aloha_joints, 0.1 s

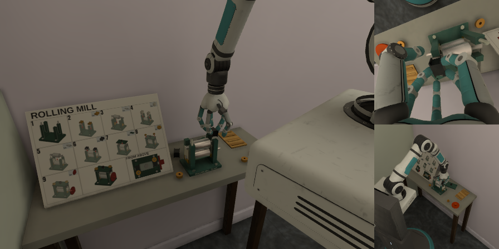R joints 17 48 103 0 29 -19, 557 -151 958, 0 0 -100, 100 5 0, 64, tips 0 -51 146, 25 -8 145, 16 21 146, -25 35 147, -14 -5 149. Torso joints 870. Base. Camera 45 405 1364, 68 -57 -46, -64 -77 0
[0.295, 0.833, 1.803, -0.004, 0.502, -0.339, 0.41, 0.000, -0.051, 0.146, 0.025, -0.008, 0.145, 0.016, 0.021, 0.146, -0.025, 0.035, 0.147, -0.014, -0.005, 0.149, 0.870, 0.000, 0.000, 0.000]

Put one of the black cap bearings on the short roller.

[0.278, 0.834, 1.806, -0.070, 0.495, -0.264, 0.31, 0.000, -0.051, 0.146, 0.016, -0.007, 0.141, 0.010, 0.015, 0.142, -0.025, 0.035, 0.147, 0.002, 0.000, 0.140, 0.870, 0.000, 0.000, 0.000]
